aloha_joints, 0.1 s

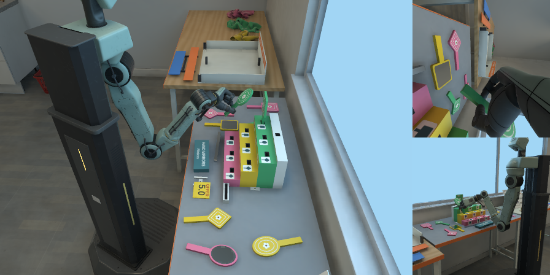R joints 57 6 137 43 -89 -91, 467 -323 174, 54 -62 -57, 78 62 6, 8, tips 23 37 128, 24 73 130, 8 54 76, -13 51 67. Torso joints 508. Base. Camera -670 -868 994, 66 41 -63, 52 -85 -1
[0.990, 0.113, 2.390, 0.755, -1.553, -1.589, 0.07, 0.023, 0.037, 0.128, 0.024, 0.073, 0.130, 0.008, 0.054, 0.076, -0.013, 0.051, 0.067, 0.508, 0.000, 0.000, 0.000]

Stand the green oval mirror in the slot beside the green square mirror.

[1.130, 0.072, 2.394, 0.856, -1.467, -1.745, 0.00, 0.023, 0.046, 0.124, 0.026, 0.062, 0.125, 0.008, 0.054, 0.076, -0.013, 0.051, 0.067, 0.508, 0.000, 0.000, 0.000]
